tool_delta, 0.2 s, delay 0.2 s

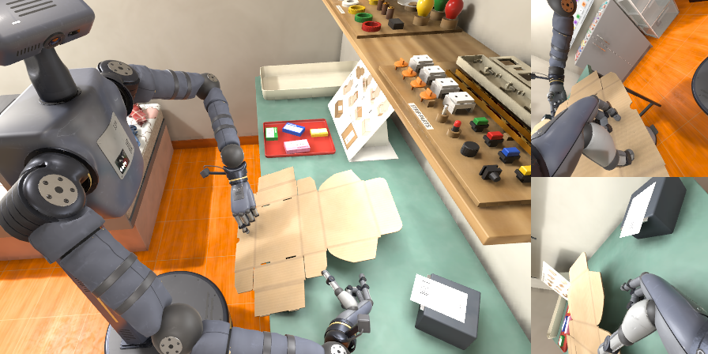R 170 743 428, -17 5 98, 89 43 14, 70, tips 15 -12 123, 16 101 125, 6 44 74, -10 40 66, -21 39 60. L -94 817 675, 26 97 0, 0 0 100, 36, tips 14 -11 124, 15 -81 125, 6 -44 74, -10 -40 66, -21 -39 60. Base. Camera 1664, -3 68 74, 100 4 0

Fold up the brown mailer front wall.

R507509559500500500499t500500500i500504498m500500500r500500500l501500500 L502501506500500500499t501499500i500499500m500500500r500500500l500500499 B500500500
